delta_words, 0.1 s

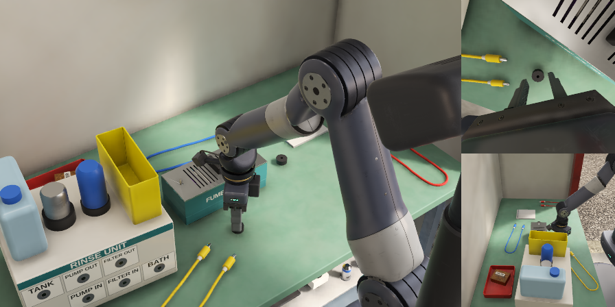R 13 993 945, 1 100 0, 12 0 99, 42. Base. Camera 1037, 0 65 76, 100 0 0

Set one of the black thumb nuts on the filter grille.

R left 1 down 23 cw 4
